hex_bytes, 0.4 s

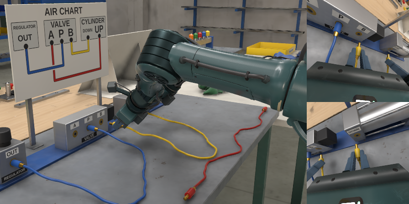R -30 378 1168, -63 75 21, 49 18 85, 14. L -106 379 1038, -47 68 56, 47 -34 81, 14. Base. Camera 433, 0 29 96, 100 0 0

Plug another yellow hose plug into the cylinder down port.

8B084C83B7F67E180BFFA8B57BB8327E77DF806FF7800800800
